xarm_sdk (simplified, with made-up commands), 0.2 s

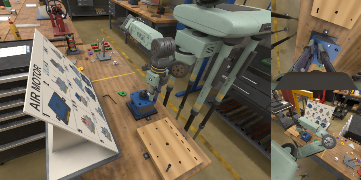R 486 120 80, 0 0 -100, 96 28 0, 10. Base. Camera 812 504 524, -39 -66 -64, -89 46 7
arm.set_servo_cartesian([485.9, 119.5, 80.0, 179.9, 0.0, 106.0])
arm.set_gripper_position(69)
base.move(0.0, 0.0, 0.0)

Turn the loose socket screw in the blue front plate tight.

arm.set_servo_cartesian([486.6, 120.0, 79.8, 179.8, -0.3, 106.2])
arm.set_gripper_position(114)
base.move(0.0, -0.1, 0.0)
